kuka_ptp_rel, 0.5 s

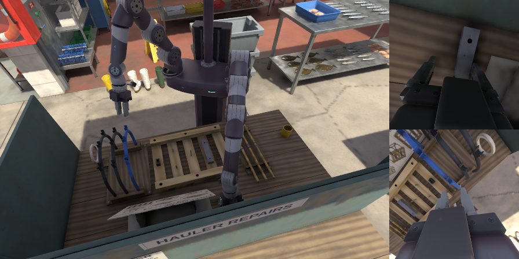R joints 28 28 -12 137 -134 -11 112, 404 -338 335, 33 -2 -94, -8 -100 -1, 32. L joints 7 103 -13 51 -22 21 43, 634 288 20, 30 17 -94, 51 -86 0, 87. Torso joints 849. Base. Camera 1007 260 1033, -62 -22 -75, -28 96 -5

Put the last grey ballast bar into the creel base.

R: PTP_REL {A1 -0.03, A2 -0.06, A3 0.00, A4 0.06, A5 0.00, A6 0.02, A7 0.03}
L: PTP_REL {A1 0.09, A2 0.19, A3 -0.02, A4 -0.42, A5 0.39, A6 0.31, A7 -0.58}
L: GRIP(10.0)
